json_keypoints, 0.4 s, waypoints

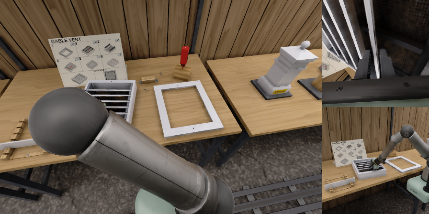R 510 376 68, 65 27 -71, -76 14 -64, 15. Base. Camera 7 137 696, 62 -10 -78, -17 -99 0
{"arm": {"points": [431.6, 343.6, 153.8, 522.7, 373.3, 79.6, 496.4, 378.2, 57.4]}, "base": [0.0, 0.0, 0.000]}

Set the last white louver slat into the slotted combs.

{"arm": {"points": [419.4, 348.3, 168.9, 510.3, 378.6, 94.7, 483.9, 383.4, 72.5]}, "base": [0.0, 0.4, 0.000]}
